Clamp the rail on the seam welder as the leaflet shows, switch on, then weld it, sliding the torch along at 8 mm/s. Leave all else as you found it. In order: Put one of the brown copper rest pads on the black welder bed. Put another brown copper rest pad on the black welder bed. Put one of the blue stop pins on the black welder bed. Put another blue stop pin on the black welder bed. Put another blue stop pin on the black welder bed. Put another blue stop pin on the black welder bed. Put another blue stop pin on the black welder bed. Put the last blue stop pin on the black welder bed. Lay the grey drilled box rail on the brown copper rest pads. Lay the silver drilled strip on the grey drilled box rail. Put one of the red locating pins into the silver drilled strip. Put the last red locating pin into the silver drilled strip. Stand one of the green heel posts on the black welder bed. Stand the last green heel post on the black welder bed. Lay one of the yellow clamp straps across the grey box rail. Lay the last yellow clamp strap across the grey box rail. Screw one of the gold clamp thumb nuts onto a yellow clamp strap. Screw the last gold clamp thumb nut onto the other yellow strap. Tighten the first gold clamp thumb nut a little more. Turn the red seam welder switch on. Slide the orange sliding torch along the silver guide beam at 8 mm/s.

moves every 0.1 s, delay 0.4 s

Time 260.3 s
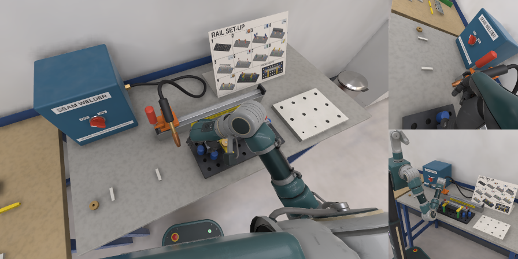C559 R503639313500600500404500526031t515515625i515578626m506544574r490540566l479539559e573630256 E491559

R442500476500493500500e475497526
R442499477500493501500e481491537
R443500476500493501500e479488541
R443500476500493501500e470489534
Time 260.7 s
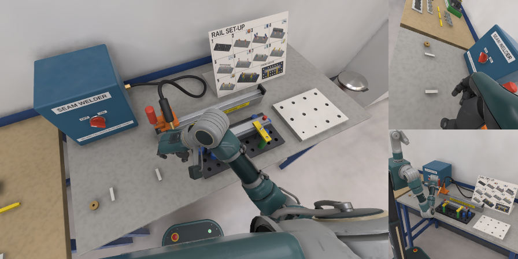C559 R480638303500600500401500516031t515515625i515578626m506544574r490540566l479539559e558635260 E491559

R443500475500493501500e460493520
R442500475500493501500e452496507
R442500475500493501500e453492509
R442499476500493501500e457482521
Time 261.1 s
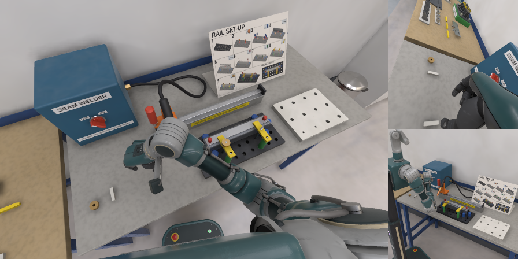C559 R458638294500600500400500506031t515515625i515578626m506544574r490540566l479539559e548632273 E491559

R444501477500493501500e460474531
R447508479500494501500e464471531
R453519480500494500500e469472526
R467532486e481476522
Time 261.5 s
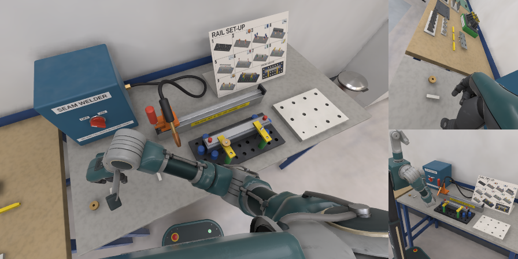C559 R435638284500600501400500496031t515515625i515578626m506544574r490540566l479539559e531629279 E491559

R481543492499498501500e493483518
R494549498e503495507
R500548500
R502540499
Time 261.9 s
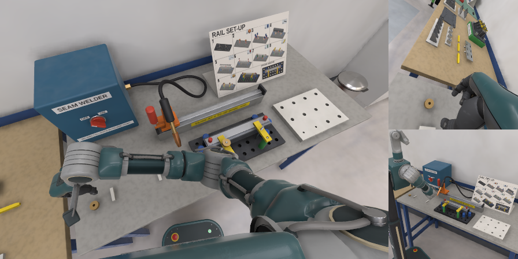C559 R414642276500600501401501487031t515515625i515578626m506544574r490540566l479539559e516618290 E491559

R501529499500500501500
R500515499
hold
R501500500
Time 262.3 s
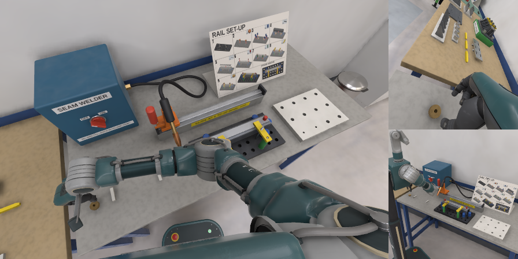C559 R409659274500600500401500485031t515515625i515578626m506544574r490540566l479539559e514615293 E491559

hold
hold
hold
R500500499
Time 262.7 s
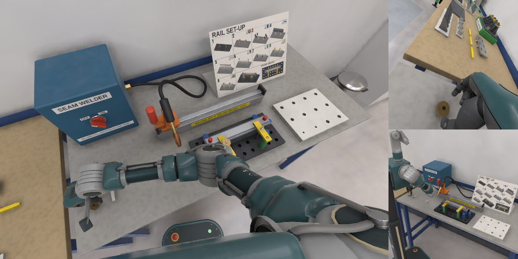C559 R409667274500600500401500485031t515515625i515578626m506544574r490540566l479539559e515617291 E491559

hold
R501500499
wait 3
R500500499t500504500i500496500
R500502498t500506499i500495499
R501504498t500512498i501490498m500500498r500500498l500501499
R501505497t500501500i500499500m499500500r499500500l500500501
R502505498m500500501l500500501
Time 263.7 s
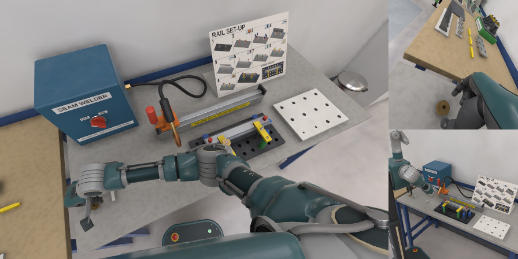C559 R409667274499600500401500485031t515515625i515578626m506544574r490540566l479539559e515617291 E491559

R501505498r500500501
R501505498
R501505497
R501505497
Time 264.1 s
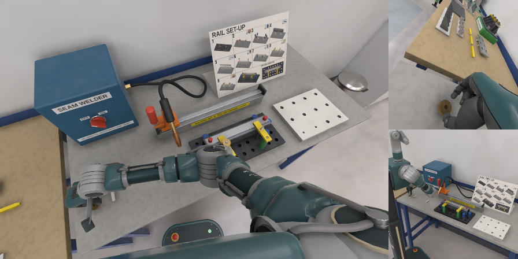C559 R410669273499600500401500485021t515522624i515572625m506543573r490540566l479539559e515618291 E491559

R501506498
R501506499
R501505499
R500505500
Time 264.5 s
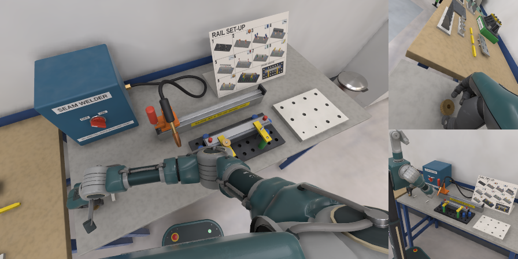C559 R410671273499600500401500485025t515519625i515574626m507543574r490540566l478539560e515619290 E491559

R500505500
R501500499
hold
hold
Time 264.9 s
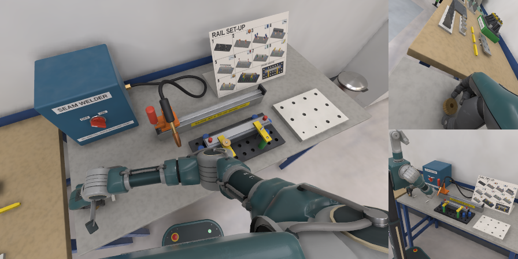C559 R410673273499600500401499485025t515519625i515574626m507543574r490540566l478539560e516619289 E491559

hold
hold
R500500500
Rt500504500i500497500
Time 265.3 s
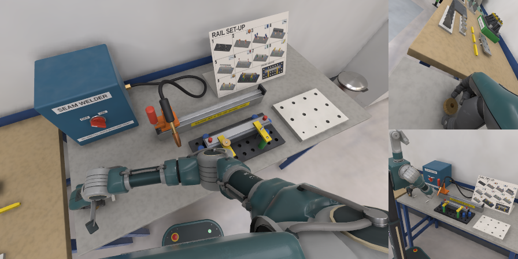C559 R410673273499600500401499485025t515519624i515574625m507543574r490540566l478539560e516619289 E491559

R500499500t500506500i500495500
R501498499t500506500i500494500
R501498499t500505500i500494500
Rt500504500i500494500
Rt500502500i500497500
Rt500506498i501493498m500500499r500500499l500500499
Rt501513496i502487496m500500497r500500497l501500497
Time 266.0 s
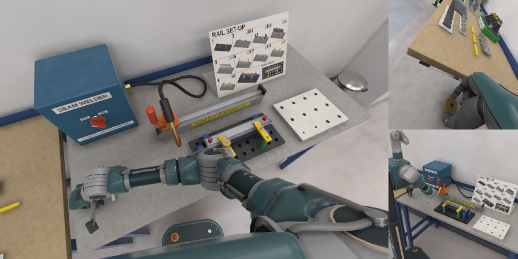C559 R410673273499600500401499485017t515524625i515570626m507543574r490540566l478539560e516619289 E491559

R500496499t501518495i502483495
R500489499i502484495m500500497r500500497l501501497
R500477499i502483495m500500497r500500497l501501497
R500465499m500500497r500500497
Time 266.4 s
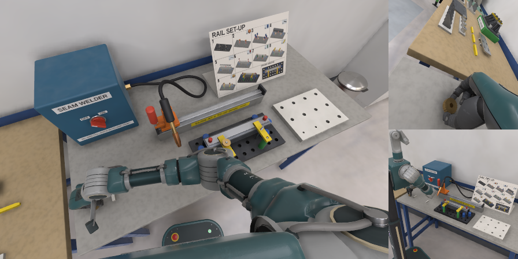C559 R410673273499600500401500485014t515526625i515567626m507543574r490540566l478539560e516619289 E491559

R501453500m500500497r500500497l500500498
R502444501e496482519
R511444504m500500497r500501497l500500498e502473530
R524449509e514478529
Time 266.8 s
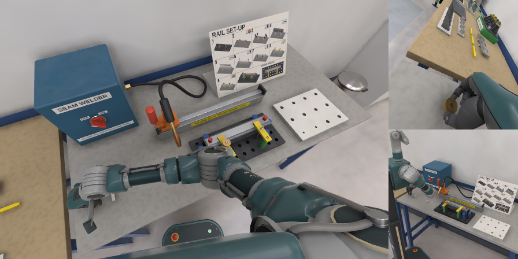C559 R410668273499600500401499485013t515527624i515566625m507544570r490540562l479540556e516618290 E491559

R539464516m500500497r500501498l500501498e531489523
R550480520
R556492523t502517495m500501498r499501499l500501499
R557498523
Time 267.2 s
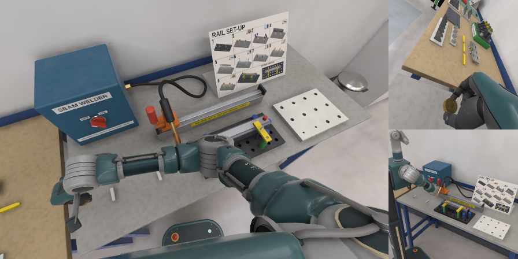C559 R412648274499600501401499485013t515527624i515566625m507544567r490540559l479540553e516612298 E491559

R557500523
R557501523r500501499l500501500
R556500523
R556500523
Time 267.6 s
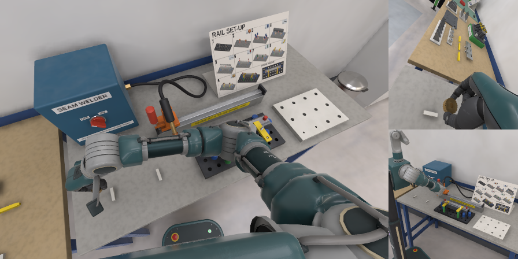C559 R430638281499600501401499485013t515527624i515566625m507544564r490542557l478541551e532609306 E491559

R556500523
R556500523
R555499523
R555499523
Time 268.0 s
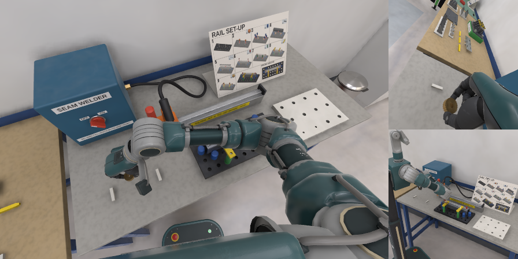C559 R452638291499600501401499485013t515527624i515566625m507545563r490543556l478542551e556606307 E491559

R555500523500500499500
R555500523
R555500523
R555499523
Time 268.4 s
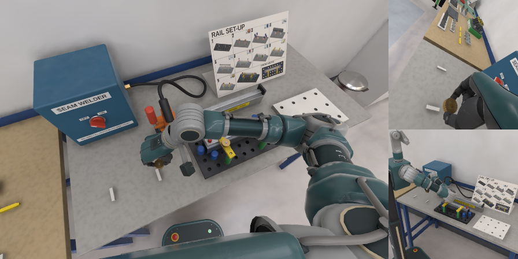C559 R474638300499600501401499485013t515527624i515566625m507545563r490543556l478542551e580598302 E491559

R556500523
R555499523
R555499523
R555499523500500499500
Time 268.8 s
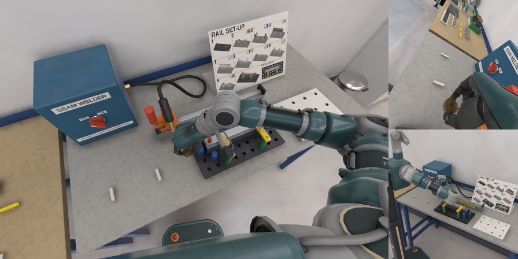C559 R496638310499600501401499485013t515527624i515566625m507545563r490543556l478542551e598588293 E491559

R556500523
R556499523e513481484
R555499523e510484487
R555499523e507487491
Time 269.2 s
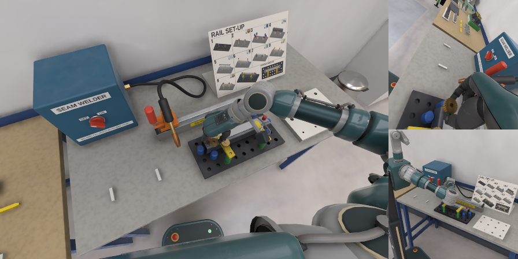C559 R519638320499600501401499485013t515527624i515566625m507545563r490543556l478542551e610578282 E491559

R554500522
R552499522500500499500
R541502517
R525509510
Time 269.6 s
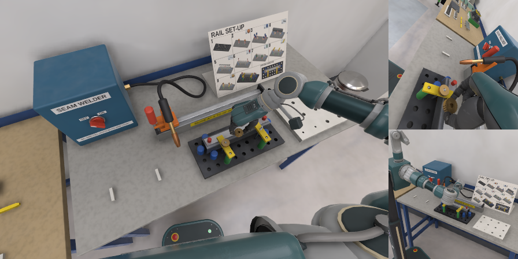C559 R541638330500600501401500485013t515527624i515566625m507545563r490543556l478542551e616571275 E491559

R509511503
R501507500
R499501499
hold
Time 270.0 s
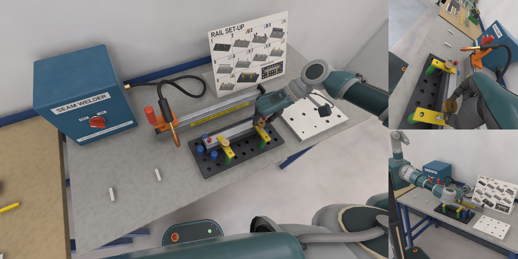C559 R562638338500600500401500485013t515527624i515566625m507545563r490543556l478542551e617569273 E491559

hold
R499500498
R499502498
R499505497
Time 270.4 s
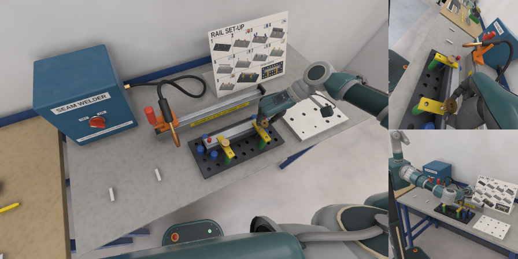C559 R564641340500600500401500485013t515527624i515566625m507545563r490543556l478542551e616570274 E491559

R499506498
R499505498
R499505499
R499505499
R499506499
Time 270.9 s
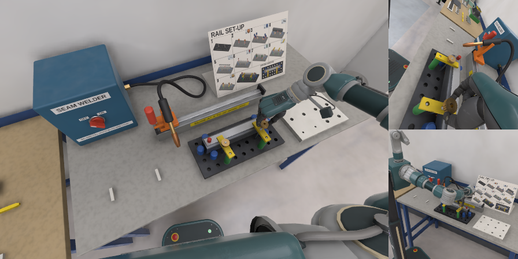C559 R564642339500600500401500485013t515527624i515566625m507545563r490543556l478542551e616570274 E491559

R499506499
R499506498
R499504498
hold
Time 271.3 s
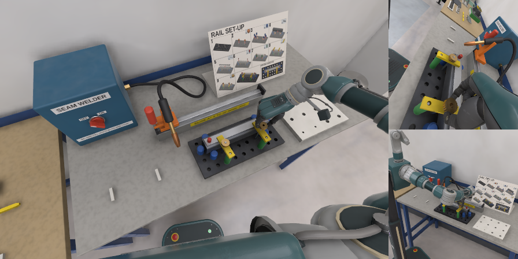C559 R564645339500600500401500485013t515527624i515566625m507545563r490543556l478542551e616571274 E491559

hold
R505499503t501508498i502491498
R511498507t501500500i500499500
R513498511t500498500i500500499
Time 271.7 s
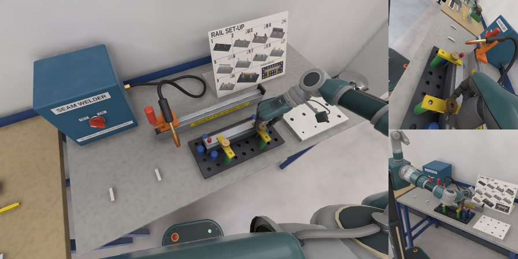C559 R564647339500600500401500485013t515527624i515566625m507545563r490543556l478542551e616572274 E491559

R512499511500500499500t499496500i500497499
R512500508t499496500i501495499
R513499504t499496500i501495499
R514499498t500497500i502494499
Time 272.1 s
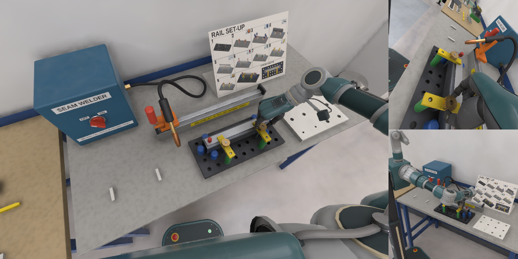C559 R567647341500600500401500485015t516529624i514573626m507545563r490543556l478542551e616573275 E491559

R512499493i502492499
R509499487i502492499
R505500484i502493499
R501500482
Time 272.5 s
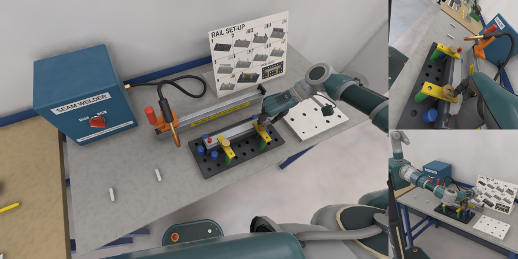C559 R571647344500600500401500485022t515524624i513576626m507545563r490543556l478542551e615574276 E491559

R497500484i501502501
R493500487i500505501
R490500491i500506501
R488500494i499508501
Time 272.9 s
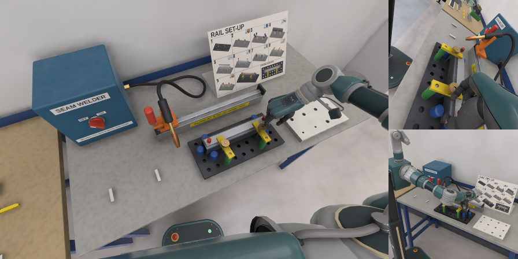C559 R574647341500600500401500486017t515523624i515565624m507545563r490543556l478542551e616572273 E491559

R487500497i499509502
R487500501i498511502
R487500506i498512502
R490499510i497511501
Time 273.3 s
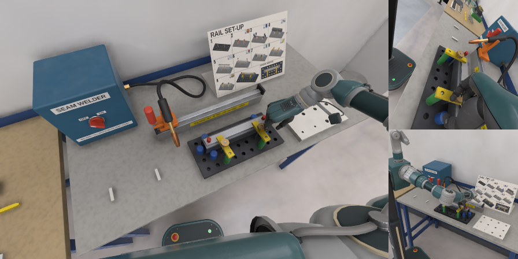C559 R572647337501600500401501485017t515523624i517564624m507545563r490543556l478542551e617570272 E491559

R492499513i497508501
R497499512i497501500
R500499510i499498500
R503499508i501495499
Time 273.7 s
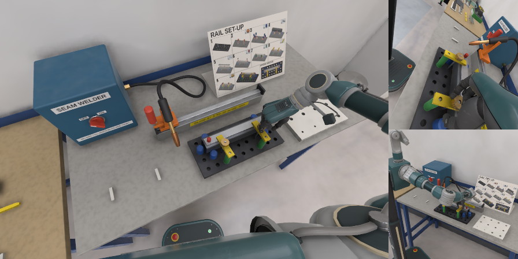C559 R568647337501600499401500484021t515523624i516573626m507545563r490543556l478542551e617571273 E491559

R506499507i501494499
R508499505i501492499
R511499503i502491499
R513499499i502490499
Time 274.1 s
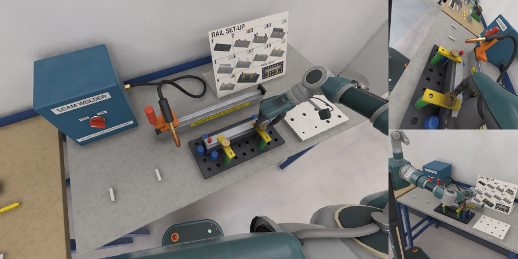C559 R567647342500600500401500485024t515523624i513578626m507545563r490543556l478542551e615573275 E491559

R513499494i502488499
R511499488i502488499
R506500484m500500501r500500501
R500500482
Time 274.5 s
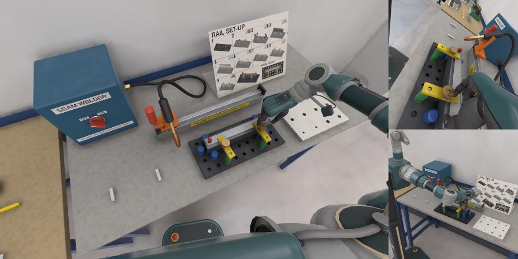C559 R571647344500600500401500485024t515523624i513578626m507545563r490543556l478542551e615574276 E491559

R496500486i501502500
R493500489i500505501
R491500491i500507501
R489500494i499509501
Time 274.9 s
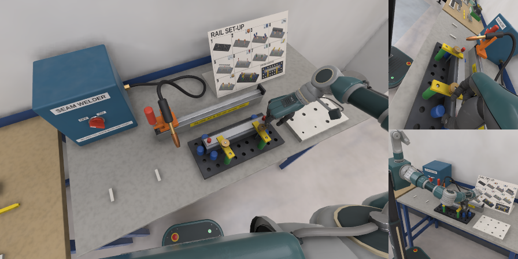C559 R574647341500600500401500485017t515523624i515564624m507545564r490543557l478542551e616572273 E491559

R487500497i499510501e499499503
R486499501i498512502
R487499506i498512502
R490499510i498511501
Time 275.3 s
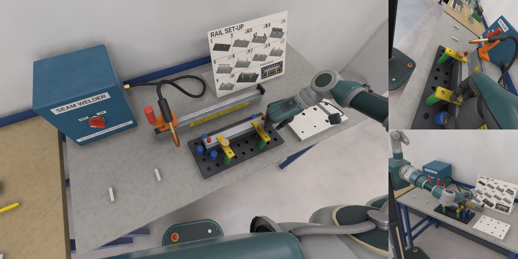C559 R572647337501600500401501485016t515523624i516563624m507545564r490543557l478542551e617570271 E491559

R493499513i497507500
R498499512i498501500
R500499509i499497500
R503499507i501494500
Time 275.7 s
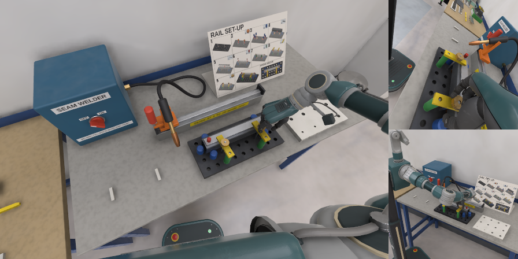C559 R568647337501600499401500484022t515523624i516575626m507545564r490543557l478542551e617571273 E491559

R505499507i501493500
R508499506i501492499
R511499504i502491499
R513500499i502489499
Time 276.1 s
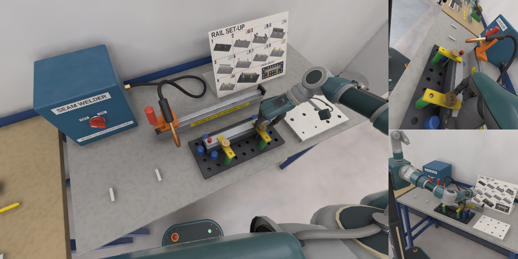C559 R567647341500600500401500485024t515523624i513579626m507545564r490543557l478542551e615573275 E491559

R513500494i502489499
R510500488i502489499
R506499484i502494499l500499501
R501499482
